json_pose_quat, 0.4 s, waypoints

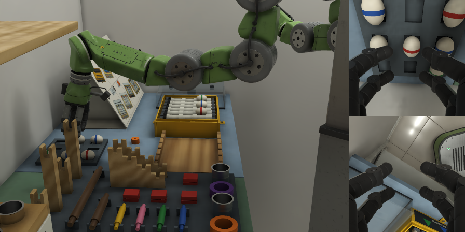R 450 -331 988, 0 0 -100, -97 24 0, 34, tips 18 -25 147, 18 25 147, -18 25 147, -18 -25 146. L 556 438 917, 16 14 -98, -68 73 0, 35, tips 19 25 147, 18 -25 147, -18 -25 146, -18 25 147. Base. Camera -457 1001 1363, 67 -65 -34, -70 -71 -2
{"right": {"position": [0.450, -0.331, 0.988], "rotation": [0.002, 0.617, -0.787, 0.000], "gripper": 0.034, "thumb": [0.018, -0.025, 0.147], "index": [0.018, 0.025, 0.147], "middle": [-0.018, 0.025, 0.147], "ring": [-0.018, -0.025, 0.146]}, "left": {"position": [0.556, 0.438, 0.917], "rotation": [0.099, -0.366, 0.924, 0.039], "gripper": 0.035, "thumb": [0.019, 0.025, 0.147], "index": [0.018, -0.025, 0.147], "middle": [-0.018, -0.025, 0.146], "ring": [-0.018, 0.025, 0.147]}, "base": [0.000, 0.000, 0.000]}

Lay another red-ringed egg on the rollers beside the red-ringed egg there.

{"right": {"middle": [-0.018, 0.025, 0.146]}, "left": {"position": [0.565, 0.458, 0.896], "rotation": [0.103, -0.366, 0.924, 0.041], "ring": [-0.018, 0.025, 0.146]}}
